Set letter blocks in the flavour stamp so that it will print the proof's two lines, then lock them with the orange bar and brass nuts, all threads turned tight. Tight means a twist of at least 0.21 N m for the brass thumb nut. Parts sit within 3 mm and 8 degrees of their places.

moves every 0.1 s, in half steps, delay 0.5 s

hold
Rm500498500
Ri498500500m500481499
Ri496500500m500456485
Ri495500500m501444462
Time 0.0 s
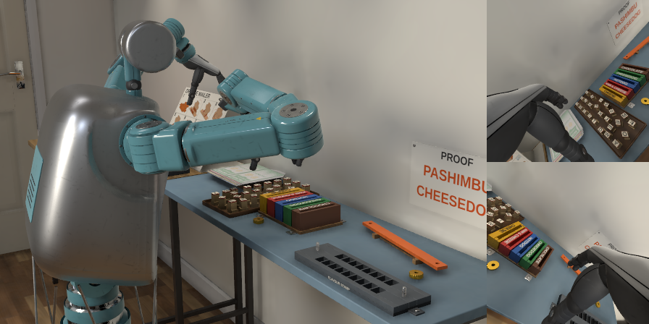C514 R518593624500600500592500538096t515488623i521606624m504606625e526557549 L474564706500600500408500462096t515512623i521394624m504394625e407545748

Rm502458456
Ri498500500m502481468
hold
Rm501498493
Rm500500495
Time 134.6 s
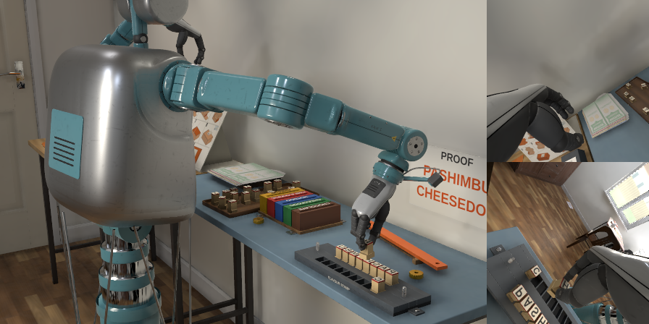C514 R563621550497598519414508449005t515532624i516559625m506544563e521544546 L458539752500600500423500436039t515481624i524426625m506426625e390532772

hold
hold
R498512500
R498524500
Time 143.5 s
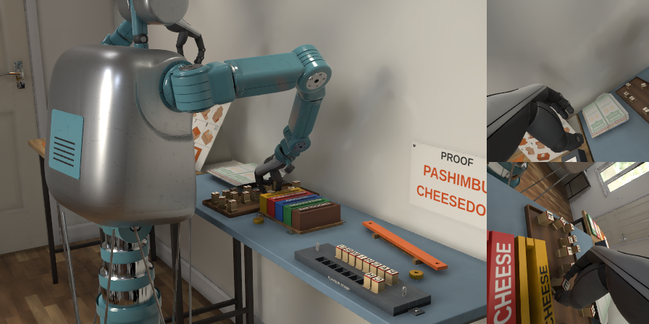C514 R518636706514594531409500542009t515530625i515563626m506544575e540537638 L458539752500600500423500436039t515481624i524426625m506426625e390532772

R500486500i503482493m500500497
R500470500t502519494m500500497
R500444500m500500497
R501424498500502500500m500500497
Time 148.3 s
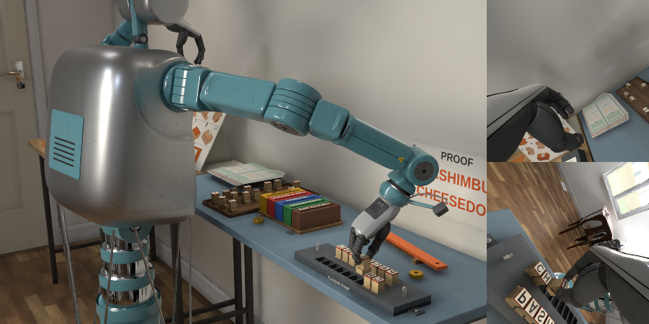C514 R561629554491593534413509452005t515532624i516559625m507545563e525547550 L458539752500600500423500436039t515481624i524426625m506426625e391532772

R500506500494500510500
R507508503492500516500
R507506503493500514500
R502502501
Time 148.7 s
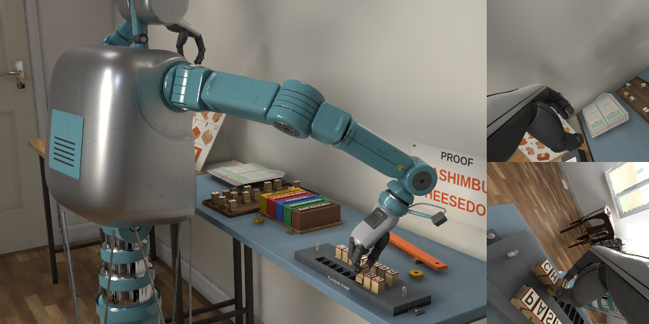C514 R560633554491593534413509451005t515532624i516559625m507545563e526548551 L458539752500600500423500436039t515481624i524426625m506426625e391532772

hold
hold
hold
R502506501499500502500
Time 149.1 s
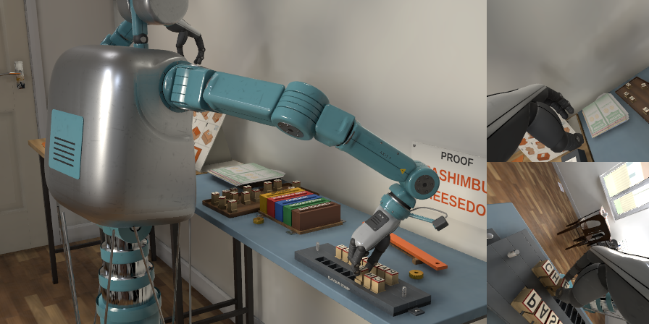C514 R561634554484594531413501451005t516532624i516559625m507545563e530551556 L458539752500600500423500436039t515481624i524426625m506426625e391532772

R502510501497500505500t502514496i502487496
Rt501505499i501495499
Rt500499500i500501500
Rt500498500
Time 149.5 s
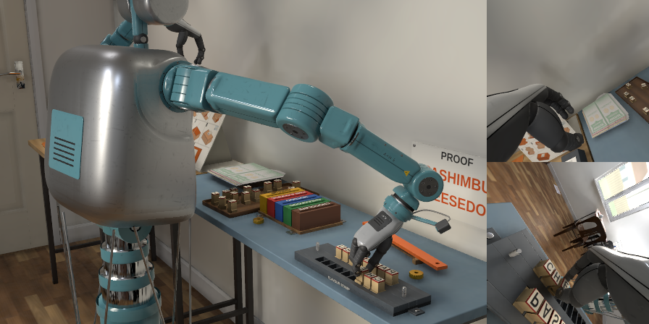C514 R561634554483594530413499451005t516532624i516559625m507545563e531551557 L458539752500600500423500436039t515481624i524426625m506426625e391532772

Rt500498500i500501500
Rt500498500i500502500
Rt500495500i499506500m500500502
hold
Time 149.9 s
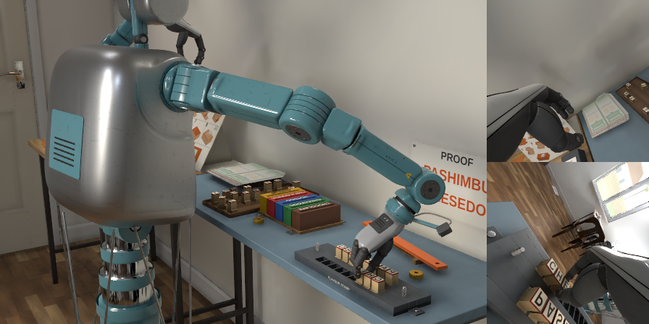C514 R561636554481594529413497451006t516532624i516561626m507545563e532552559 L458539752500600500423500436039t515481624i524426625m506426625e391532772

Rt500497500m500499507
Rm500497506
Rm500499507
Rm499500505
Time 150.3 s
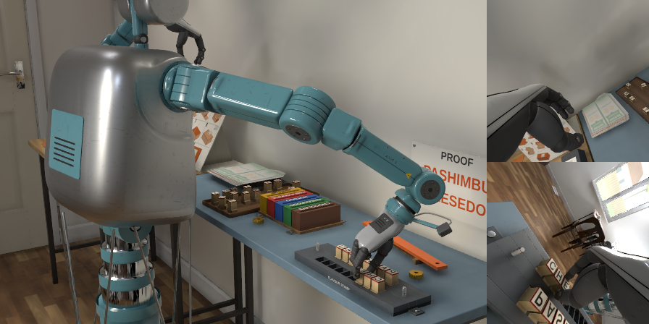C514 R561636554481594529413497451010t515529625i516563626m507545563e532552559 L458539752500600500423500436039t515481624i524426625m506426625e391532772

hold
Rm500500502
Rm500500502
hold
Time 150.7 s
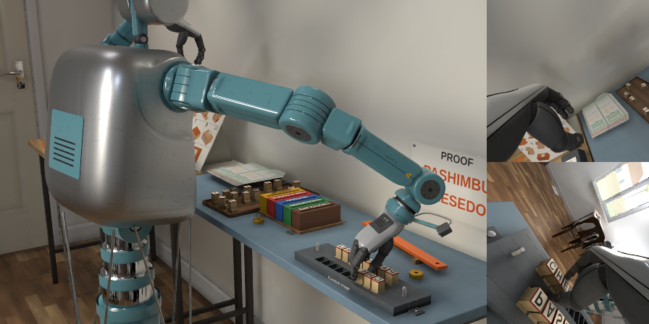C514 R561636554481594529413497451015t515526625i515568626m507543569e532552559 L458539752500600500423500436039t515481624i524426625m506426625e391532772

hold
R500496500e495504495
R500482500e489498486
R498464500
R498444511500494500500
R496438526498482499500
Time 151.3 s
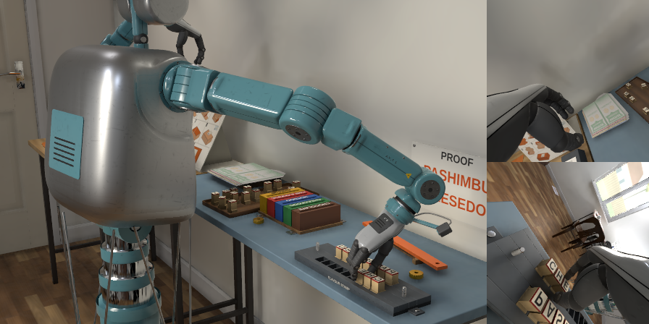C514 R561636554481594529413497451015t515525625i515568626m506543574e532552559 L458539752500600500423500436039t515481624i524426625m506426625e391532772

R488458562495454497500
R481484601495426495500
R476498625494408493500
R472502634496400491500
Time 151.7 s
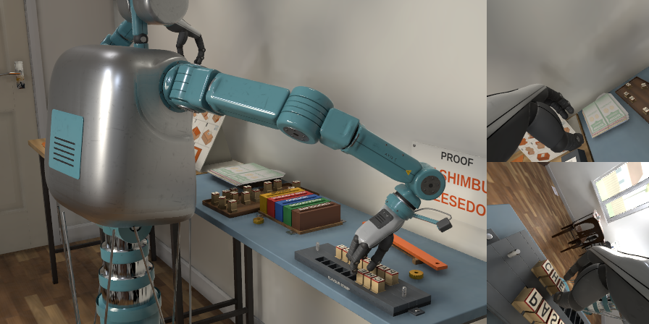C514 R561630555481594529413497451015t515525625i515568626m506543574e529550555 L458539752500600500423500436039t515481624i524426625m506426625e391532772

R468502637498398490500
R466502637500398490500
R466502637502398491500e545518570
R466500635504400491500
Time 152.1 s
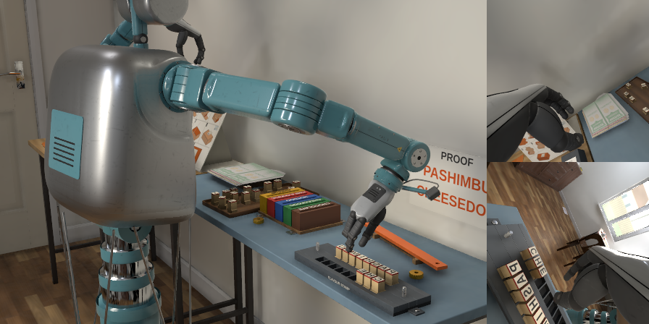C514 R558623569475595516438497421015t515525625i515568626m506543574e528547554 L458539752500600500423500436039t515481624i524426625m506426625e391532772

R466500633506400490500
R465502631508400492500
R467502631509398494500
R467502631509398496500e523510579
